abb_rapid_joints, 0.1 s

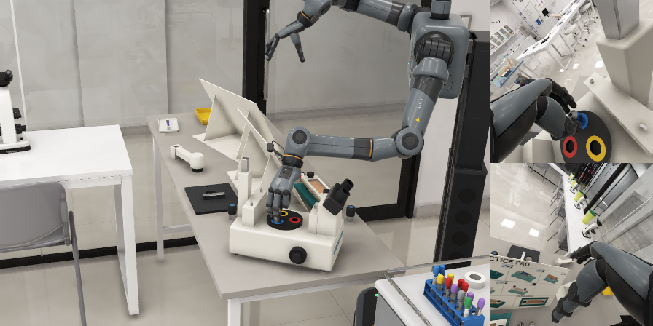R joints 97 38 -66 87 -113 87 -111, 563 68 493, 0 0 -100, 100 0 0, 96, tips 17 -13 122, 29 106 123, 6 107 125, -18 107 121. L joints 7 29 8 82 -6 -79 71, 505 578 153, 2 -2 -100, -23 -97 1, 26, tips 17 -26 123, 26 -69 125, 6 -68 125, -13 -40 64. Torso joints 844. Base. Camera 279 2343 1059, 17 -90 -39, -98 -19 2
T_ROB_R: MoveAbsJ [96.9,38.2,-66.3,87.2,-112.8,86.9,-111.4], vmax, fine, tool0;
T_ROB_R: g_MoveTo 96.0;
T_ROB_R: Set_thumb [16.8,-12.8,121.9];
T_ROB_R: Set_index [29.1,106.0,123.5];
T_ROB_R: Set_middle [5.6,107.0,124.6];
T_ROB_R: Set_ring [-18.0,106.8,121.1];
T_ROB_L: MoveAbsJ [7.0,29.0,8.2,81.5,-5.8,-78.8,70.5], vmax, fine, tool0;
T_ROB_L: g_MoveTo 26.0;
T_ROB_L: Set_thumb [17.1,-26.0,123.2];
T_ROB_L: Set_index [25.5,-69.0,124.8];
T_ROB_L: Set_middle [5.6,-68.1,124.6];
T_ROB_L: Set_ring [-13.1,-40.0,63.7];
Set_torso [844.4];
Set_base [0.0,0.0,0.0];

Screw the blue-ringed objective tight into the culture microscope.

T_ROB_R: MoveAbsJ [96.9,38.1,-66.3,87.2,-112.8,86.9,-111.3], vmax, fine, tool0;
T_ROB_R: Set_thumb [16.8,-12.7,121.9];
T_ROB_L: MoveAbsJ [16.3,25.7,9.3,70.6,-14.2,-90.0,87.8], vmax, fine, tool0;
T_ROB_L: g_MoveTo 18.3;
T_ROB_L: Set_thumb [17.0,-27.6,123.3];
T_ROB_L: Set_index [25.5,-64.1,124.3];
T_ROB_L: Set_middle [5.6,-63.8,124.6];
T_ROB_L: Set_ring [-13.3,-40.3,66.3];
Set_base [-0.1,0.0,0.0];
